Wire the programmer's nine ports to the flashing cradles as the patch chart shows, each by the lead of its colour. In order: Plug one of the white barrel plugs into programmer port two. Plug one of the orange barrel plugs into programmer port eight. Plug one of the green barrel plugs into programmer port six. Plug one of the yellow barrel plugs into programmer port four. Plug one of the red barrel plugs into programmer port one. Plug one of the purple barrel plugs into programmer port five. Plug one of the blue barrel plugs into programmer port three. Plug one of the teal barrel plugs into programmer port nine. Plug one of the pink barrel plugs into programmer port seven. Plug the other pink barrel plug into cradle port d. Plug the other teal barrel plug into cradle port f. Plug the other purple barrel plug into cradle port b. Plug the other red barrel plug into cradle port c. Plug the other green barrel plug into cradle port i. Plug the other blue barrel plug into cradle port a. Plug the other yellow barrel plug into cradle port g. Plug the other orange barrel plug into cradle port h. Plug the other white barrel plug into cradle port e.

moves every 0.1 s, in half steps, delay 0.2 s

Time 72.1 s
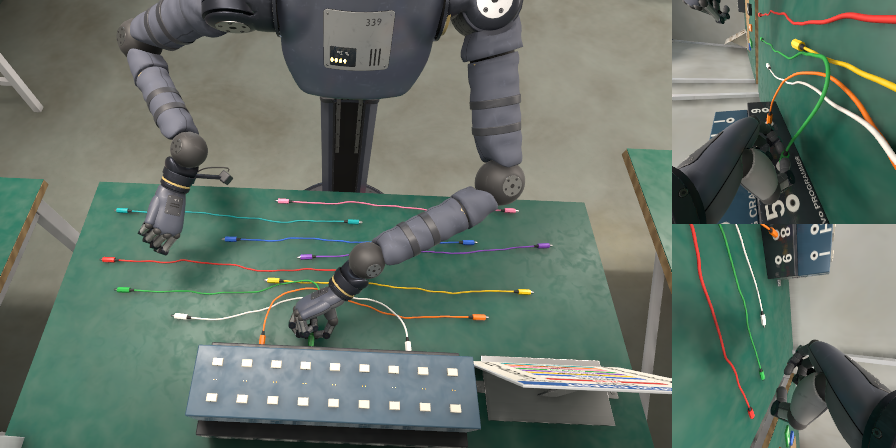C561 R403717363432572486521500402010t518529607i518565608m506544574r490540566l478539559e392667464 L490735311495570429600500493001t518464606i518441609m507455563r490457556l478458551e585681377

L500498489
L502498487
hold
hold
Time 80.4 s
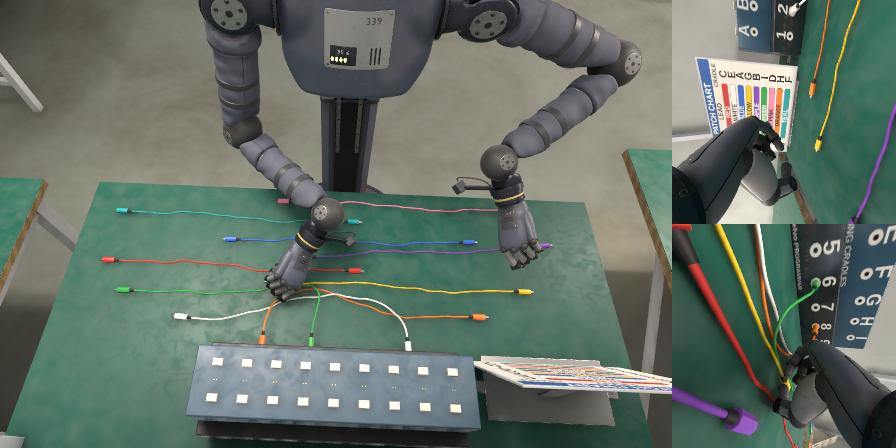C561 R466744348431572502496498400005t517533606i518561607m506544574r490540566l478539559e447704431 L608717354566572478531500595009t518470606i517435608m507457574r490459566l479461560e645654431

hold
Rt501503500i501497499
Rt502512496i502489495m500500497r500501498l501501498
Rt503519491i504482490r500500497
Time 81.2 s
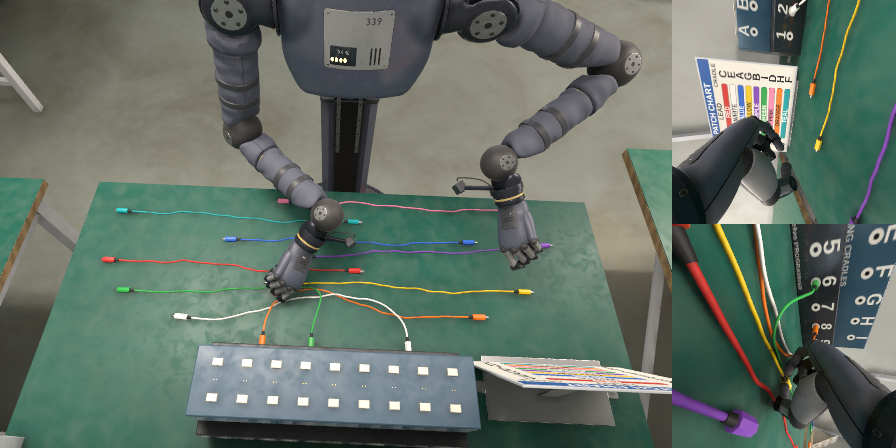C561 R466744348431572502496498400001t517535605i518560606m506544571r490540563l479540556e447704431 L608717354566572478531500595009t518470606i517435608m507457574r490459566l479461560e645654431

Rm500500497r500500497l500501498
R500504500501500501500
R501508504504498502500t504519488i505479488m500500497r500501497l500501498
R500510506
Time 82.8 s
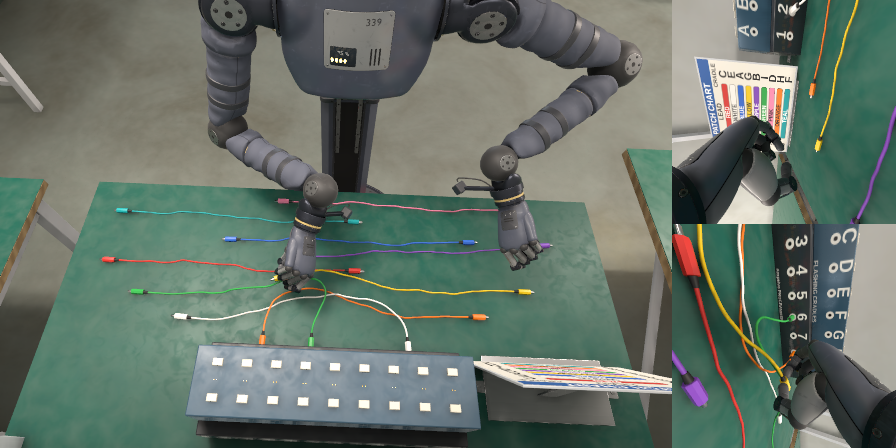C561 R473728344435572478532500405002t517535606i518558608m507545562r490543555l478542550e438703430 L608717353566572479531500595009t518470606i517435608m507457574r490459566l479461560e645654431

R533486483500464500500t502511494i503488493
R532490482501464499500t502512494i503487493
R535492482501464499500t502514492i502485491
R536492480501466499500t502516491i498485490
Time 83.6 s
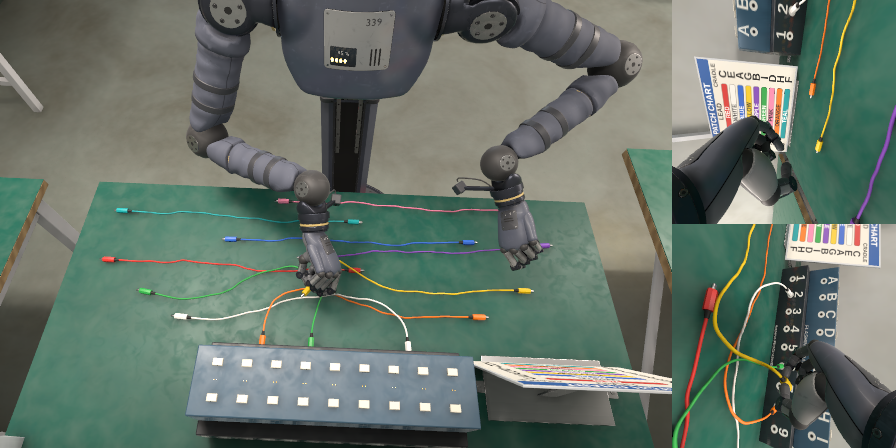C561 R489722335454572448576501435001t515536606i519558609m507546562r490543556l478542550e428699420 L608717353566572479531500595009t518470606i517435608m507457574r490459566l479461560e645654431

R538500479501464499500t506522485i505478482
R538502479501464499500i505478483
R541502479501464499500
R541504479501464499500t505522485
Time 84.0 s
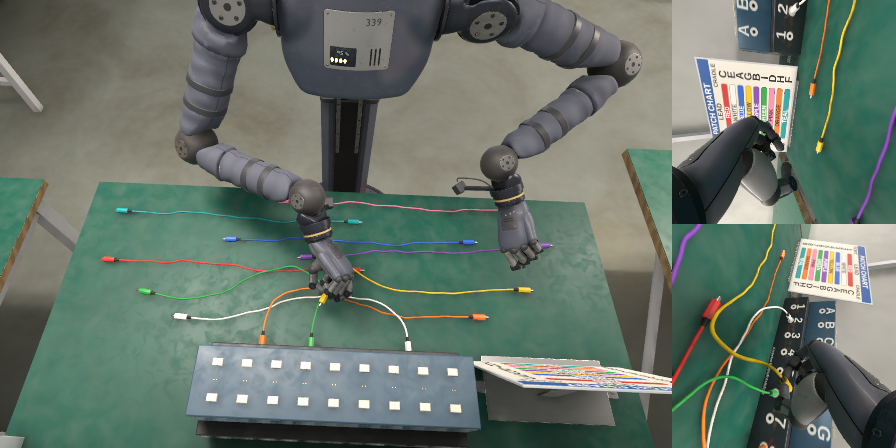C561 R498723330470573439590501457002t516535607i518558609m507546562r490543556l478542550e424695413 L607717353566572479531500595009t518470606i517435608m507457574r490459566l479461560e645654431

R542508478501464499500
R541510476499466499500
R539510478499470499500
R536510480501478499500
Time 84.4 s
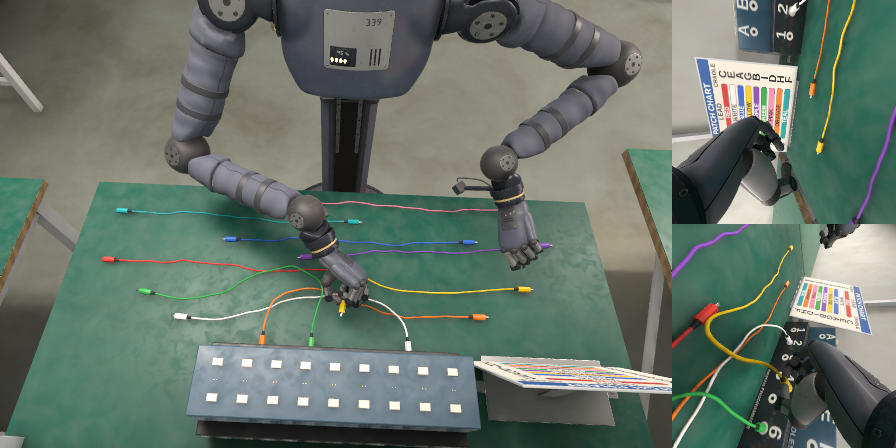C561 R508724326487573433598501482002t516535607i519558609m507546562r490543556l478542550e422690402 L607717353566572479531500595009t518470606i517435608m507457574r490459566l479461560e645654431

R533508483501488499500
R525508488t504521486i505479484
R512504495t503517490i504483488m500500499
Rt502512493i502487491r500501499l500501499
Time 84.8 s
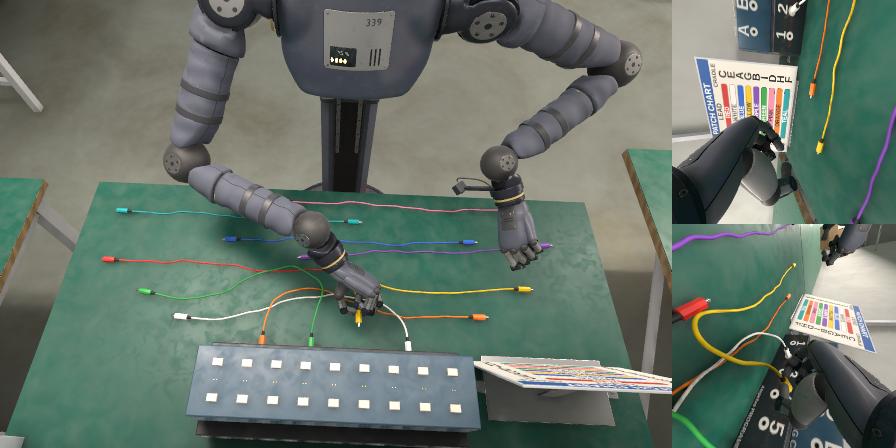C561 R516726321496573432600501496002t516535607i519558609m507546562r490543556l478542550e424686394 L607717353566572479531500595009t518470606i517435608m507457574r490459566l479461560e645654431

Rt502511494i502488492
Ri501489492l501500500
Rt503509496i495492495m500500501l500499501
hold
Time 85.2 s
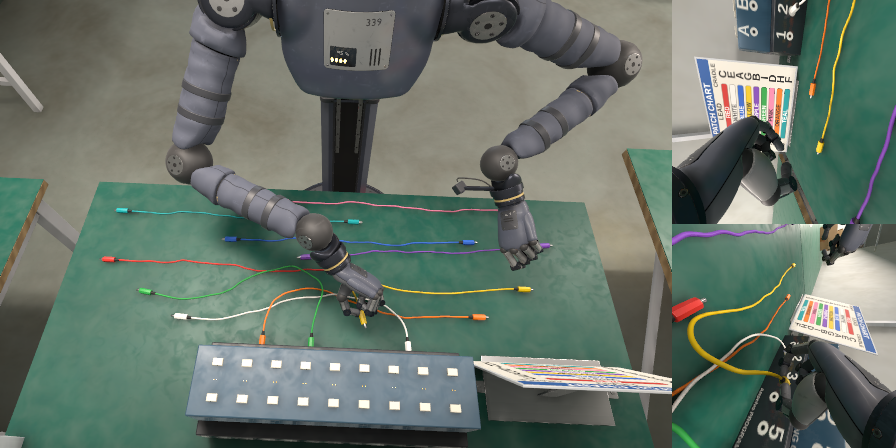C561 R516726321497573432600501496000t514536605i526555608m507546561r490544555l478543550e426686393 L607717353566572479531500595009t518470606i517435608m507457574r490459566l479461560e645654431

Ri499490493r500499501
Ri502488492
hold
hold
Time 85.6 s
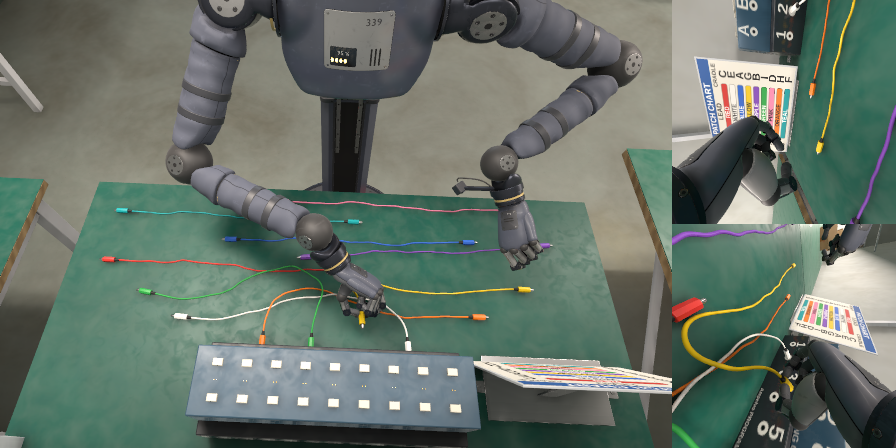C561 R516726321497573432600501496001t515535606i519558609m507546562r490543555l477542551e426686393 L608717353566572479531500595009t518470606i517435608m507457574r490459566l479461560e645654431

hold
R500506497504500499500
R500514494508500500500
R499516493511502500500
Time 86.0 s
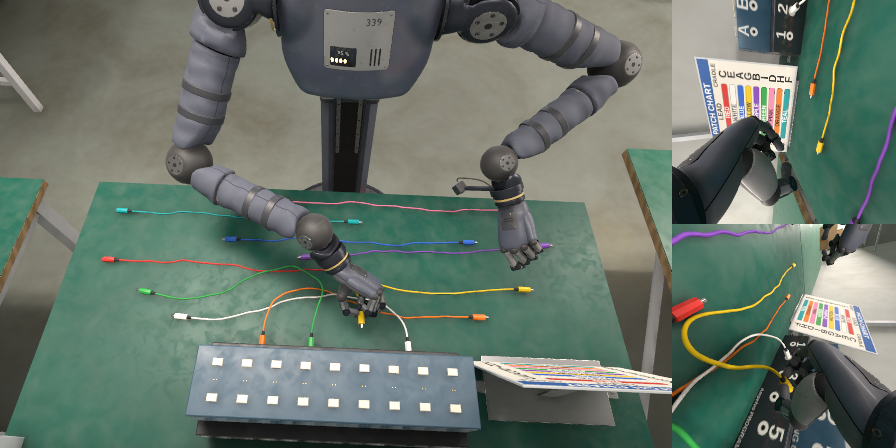C561 R516726321497574432600500496002t516535606i518557609m507546562r490543556l477542551e426686393 L608717353566572479531500595009t518470606i517435608m507457574r490459566l479461560e645654431

R500518492514502498500
R501528486521502497500
R499532479526504498500
R497524479521504499500t502512494i503487492l501500500
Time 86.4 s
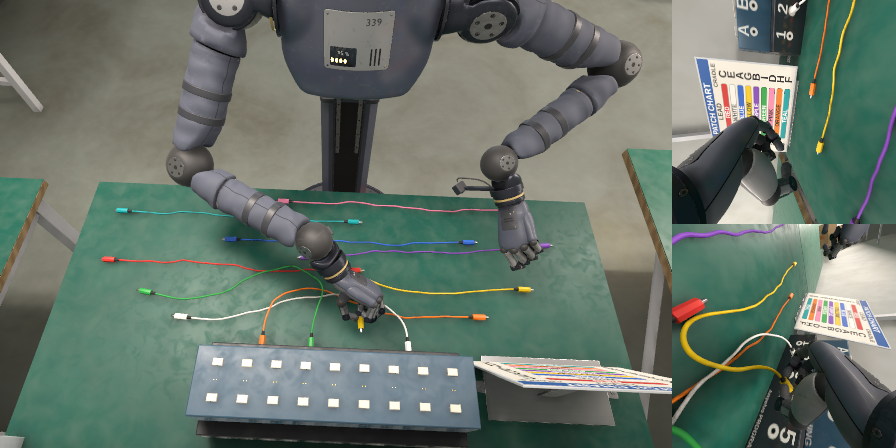C561 R516731320497580440600500495002t516535606i518557609m506546562r490543556l477542551e427685391 L608717353566572479531500595009t518470606i517435608m507457574r490459566l479461560e645654431

R498514483t501511495i502488493
R498506486504500499500
R499504487i503488492
R499502487
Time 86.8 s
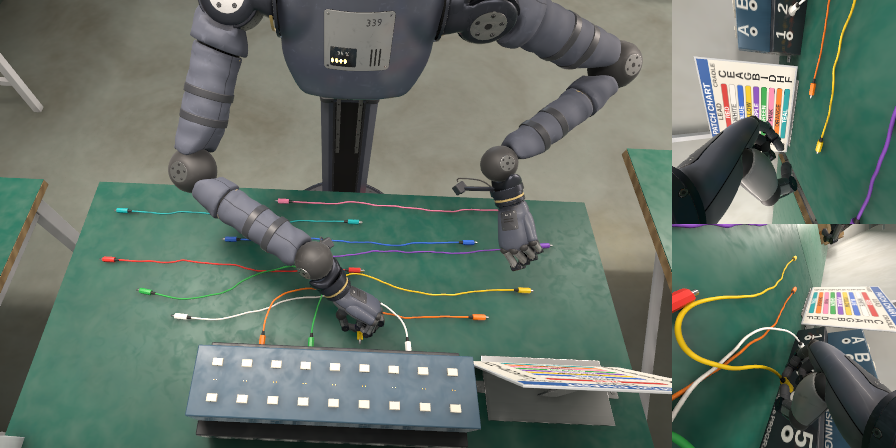C561 R516736316496587450600501493002t515535606i518557609m507546562r490543556l478542551e430682385 L608717353566572479531500595009t518470606i517435608m507457574r490459566l479461560e645654431

R499500487
R499498487
R500500489
R499500490
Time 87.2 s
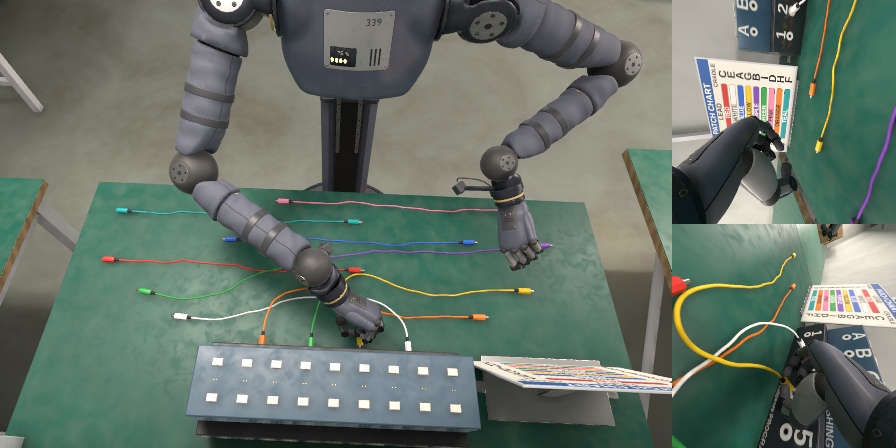C561 R516736313496587451600500493002t515535606i518557609m507546562r490543556l478542551e431681383 L608717353566572479531500595009t518470606i517435608m507457574r490459566l479461560e645654431

R499498493
R499498493
R499498493497500500500
R499498493487500501500t502513493i503487491m500499500
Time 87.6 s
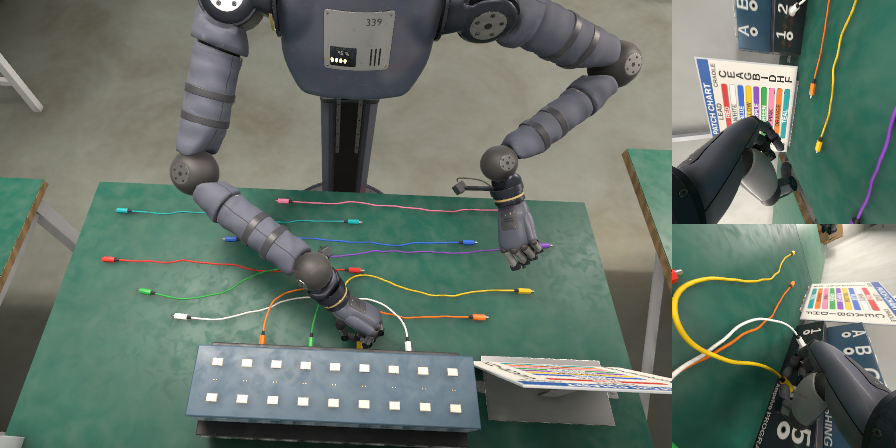C561 R516736311496587451600500493002t515535606i519557608m507546562r490543556l478542551e432680382 L607717353566572479531500595009t518470606i517435608m507457574r490459566l479461560e645654431

R497498494477500502500t502515491i503485489
R497498494472500502500t502518490i504483488
R497496494472500502500t502520488i504481486
R499496493482500501500t503522487i504479485
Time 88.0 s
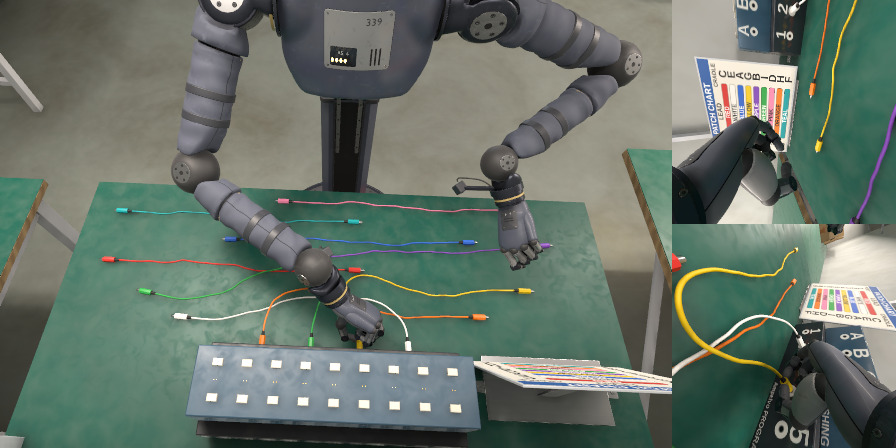C561 R516736310496581442600500493002t515534606i519557608m507545562r490543556l478542551e432682384 L608717353566572479531500595009t518470606i517435608m507457574r490459566l479461560e645654432

R499496493492500500500t503522486i504479484
hold
hold
hold
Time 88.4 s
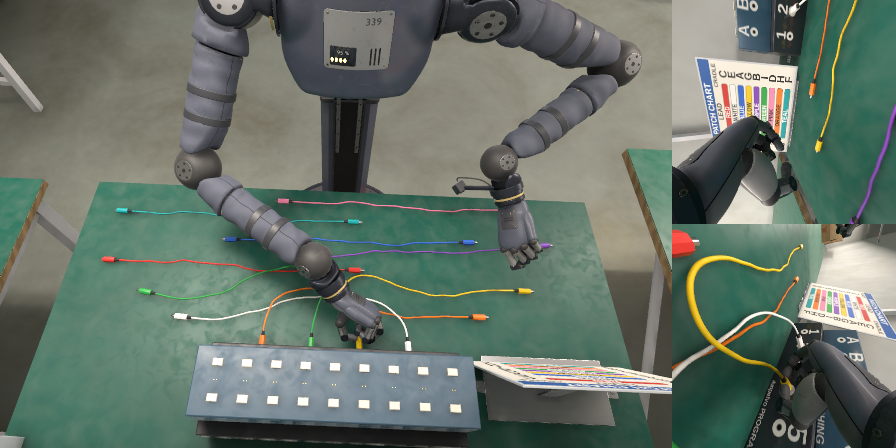C561 R516736310495575434600500493001t515535606i519557608m507545562r490543556l478542551e431685389 L607717353566572478531500595009t518470606i517435608m507457574r490459566l479461560e645654431

R499492490
R500492489
R501494486
R501494486
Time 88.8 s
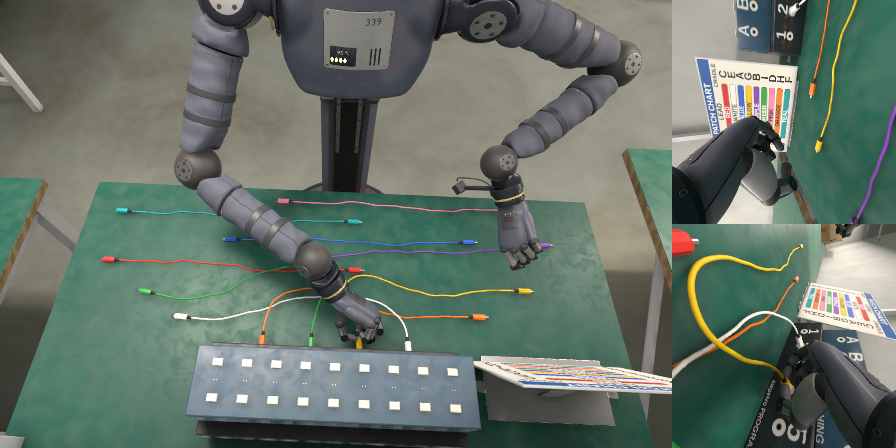C561 R515736310495575434600500493001t514535606i519557608m507545562r490543556l478542551e431685389 L607717353566572478531500595009t518470606i517435608m507457574r490459566l479461560e645654431

R499492484
R499494482
R498494480
R498494480
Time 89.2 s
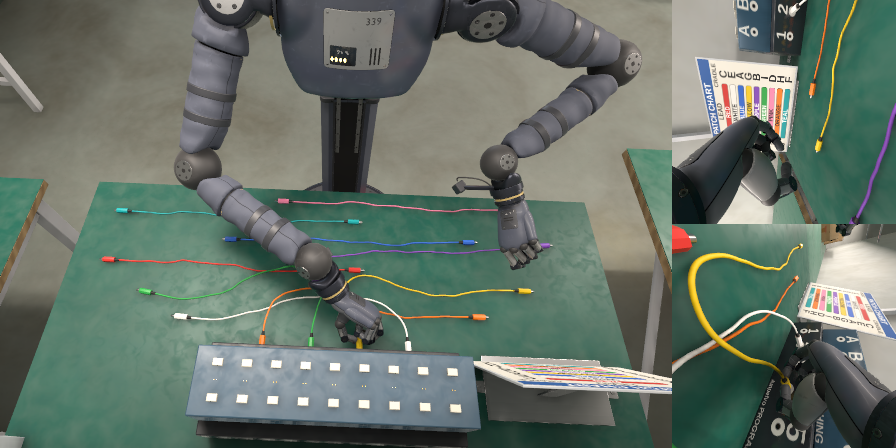C561 R516735309495575434600500493001t514535606i519557608m507545562r490543556l478542551e431685388 L607717354566572478531500595009t518470606i517435608m507457574r490459566l479461560e645654431

R498494477
hold
R498494480
R498494480
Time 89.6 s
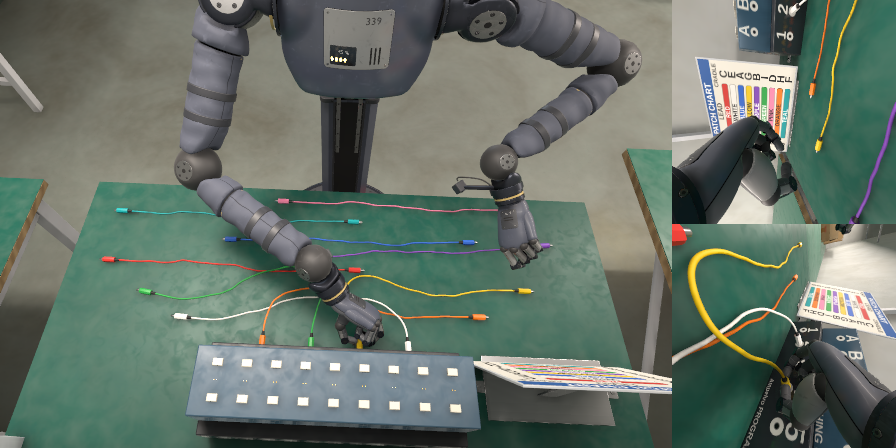C561 R516735308496575434600500493001t514535606i519557608m507545562r490543556l478542551e432685387 L608717354566572478531500595009t518470606i517435608m507457574r490459566l479461560e645654432

hold
Rt506522486i504479484
R498494486
R499494493
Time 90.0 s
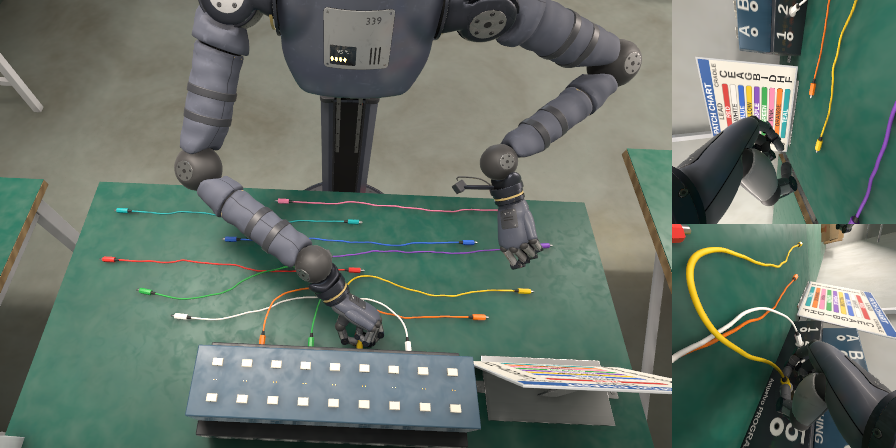C561 R516736308495575434600500493001t514535605i519557608m507545562r490543556l478542551e432684387 L607717354566572478531500595009t518470606i517435608m507457574r490459566l479461560e645654432

hold
hold
R499494493
hold
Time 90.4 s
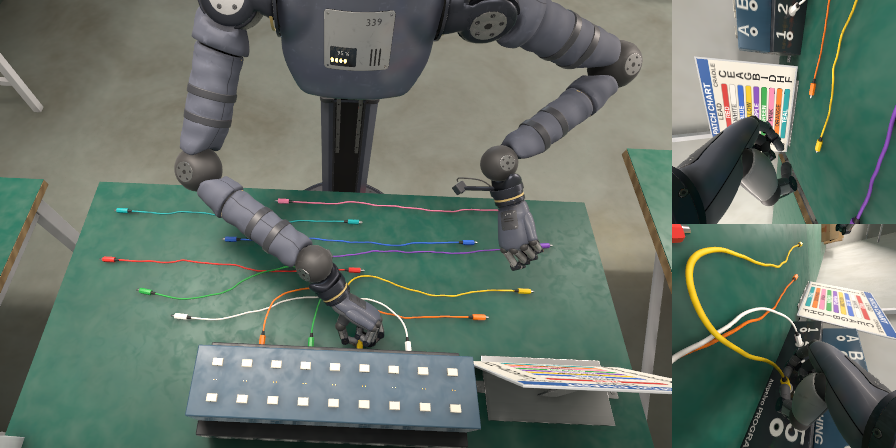C561 R516735308495575434600500493001t515535606i519557609m507545562r490543556l478542551e432685388 L608717353566572479531500595009t518470606i517435608m507457574r490459566l479461560e645654431

Rt504518490i503483489
R499498496t502506497i501494497
R500500500t500499500i500501500
R500500503t500498500i500502500
Rt500496500i500504500
R500502503t500495500i500504500
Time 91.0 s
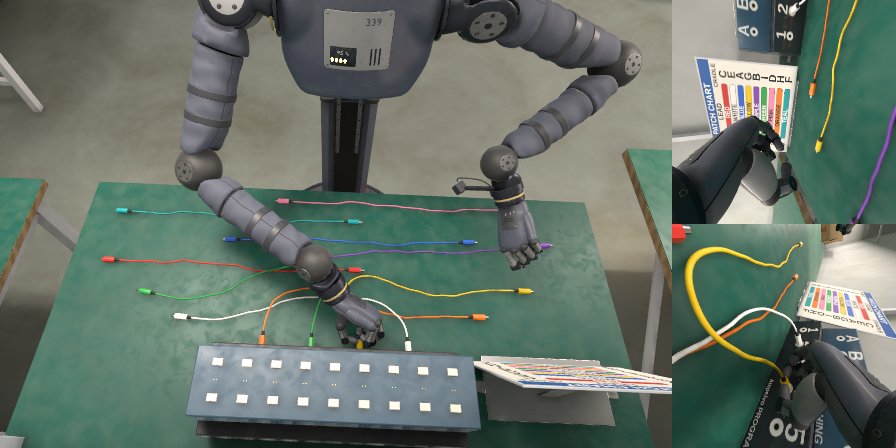C561 R516735308495574433600500493002t515534606i519558609m507545562r490543556l478542551e432685388 L608717353566572479531500595009t518470606i517435608m507457574r490459566l479461560e645654431

R500500503t501495500i499506499m500499505r500498504l500499504
R500492506t502498500i499504499m500499506r500499504l500499503
R498484510t502500500i499502499m500501507r500498507l501498506
R493474520m500500506l500500503
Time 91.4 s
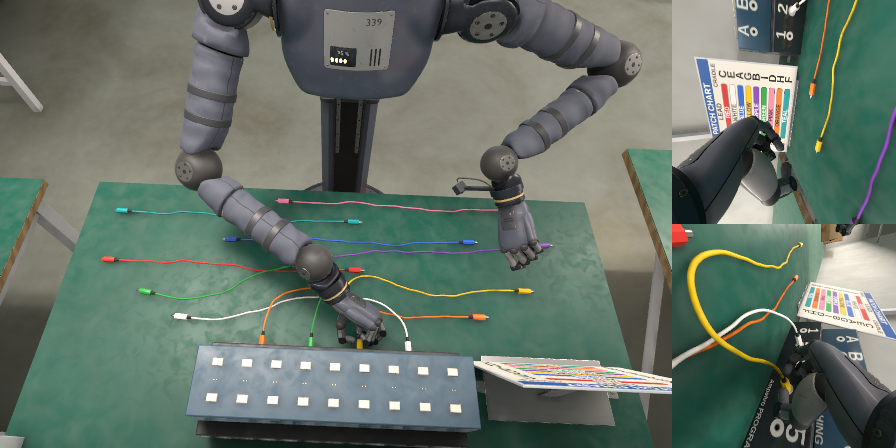C561 R516735309495574433600500493010t515528606i518564608m507544565r490542558l478541553e432685388 L608717353566572479531500595009t518470606i517435608m507457574r490459566l479461560e645654431

R486466526m500500505r500500503l500500503
R467462535m500499504r500500502l500500502
R447462543500502500500r500500502
R424470545500508500500t501500500
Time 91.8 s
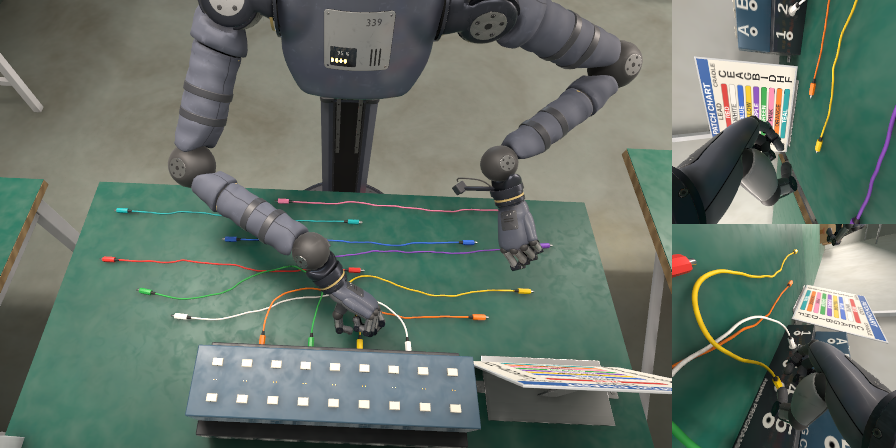C561 R514729314496574433600500493010t517529606i518565608m507544572r490541563l478540557e428685390 L608717353566572479531500595009t518470606i517435608m507457574r490459566l479461560e645654431

R410478544500514500500r500500502l501500501
R405486541500522500500
R402490535500526503500
R401494534500528503500l500499501
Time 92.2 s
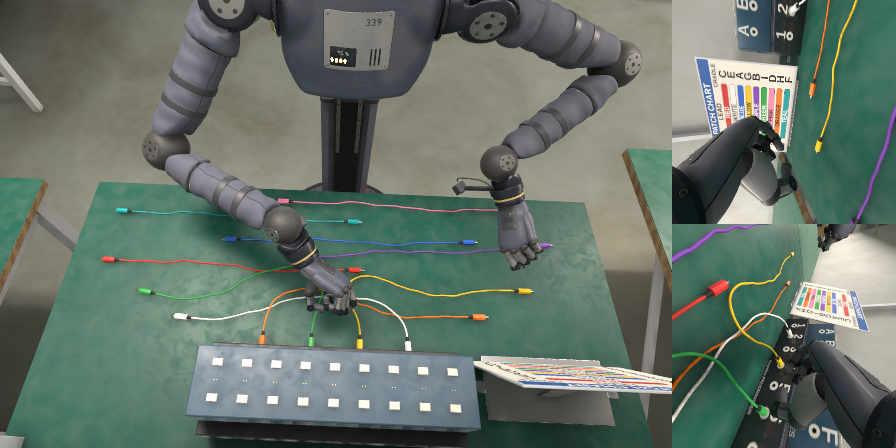C561 R497723323491574434599500486010t518529606i518565608m507543574r490541566l479540559e414683400 L607717353566572479531500595009t518470606i517435608m507457574r490459566l479461560e645654431

R401494531499530501500
R400496530500532500500
R398496528500534500500
R400498527500534503500
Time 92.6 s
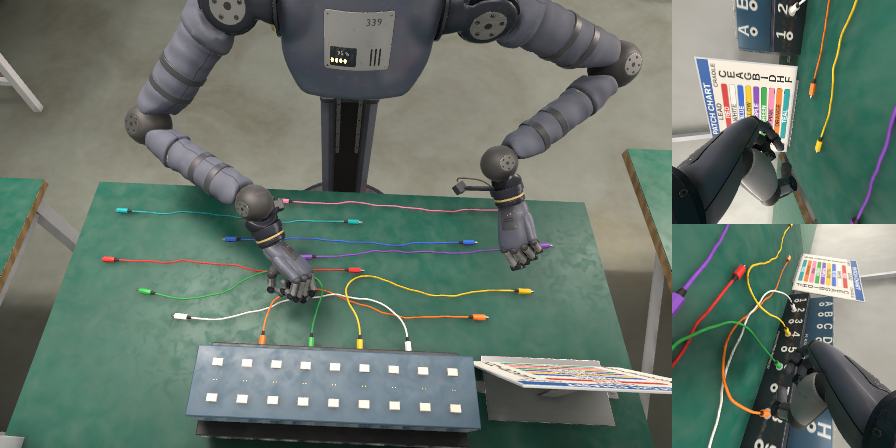C561 R475722330476574437594500465010t518529606i518565608m507543574r490541566l479539560e402681415 L608717353566572479531500595009t518470606i517435608m507457574r490459566l479461560e645654431

R400498527500534503500e466474555
R398500525499536501500e469472552
R398500525499538501500e474472551
R400500527499538501500
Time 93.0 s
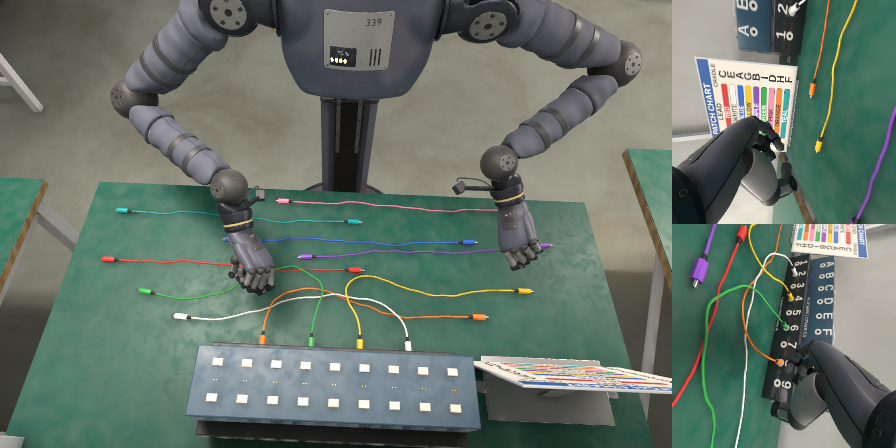C561 R452721336461574445582500443010t518529606i518565608m507543574r490541566l479539560e394676428 L608717353566572479531500595009t518470606i517435608m507457574r490459566l479461560e645654431

R400502527500536503500
R398504525500536503500
R398502525500538503500
R398502525500538503500
